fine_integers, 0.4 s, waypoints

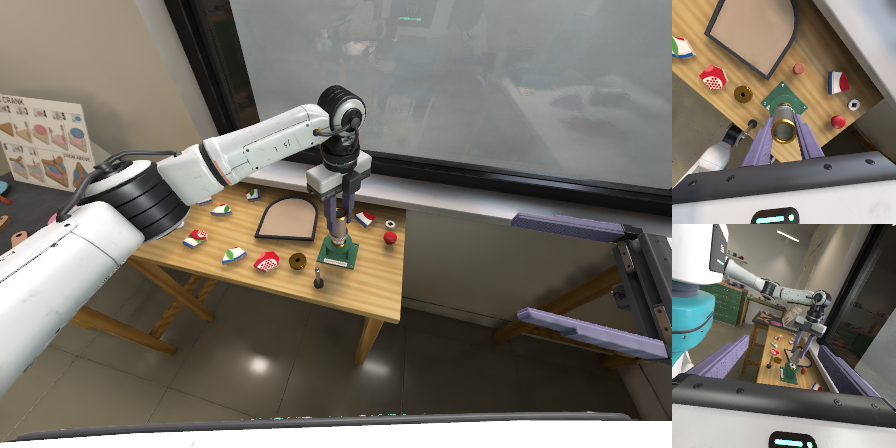R 299 -264 1064, 34 94 -7, 93 -33 19, 128. L 509 -18 919, 0 0 -100, 62 -78 0, 36. Base. Camera 148 -2 1326, 66 -2 -75, -2 -100 0
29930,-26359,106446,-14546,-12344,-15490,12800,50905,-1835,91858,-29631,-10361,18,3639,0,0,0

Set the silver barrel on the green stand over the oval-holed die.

29919,-26348,106458,-14541,-12349,-15491,12800,51164,-1793,90967,-29552,-10667,-20,2643,-13,0,0
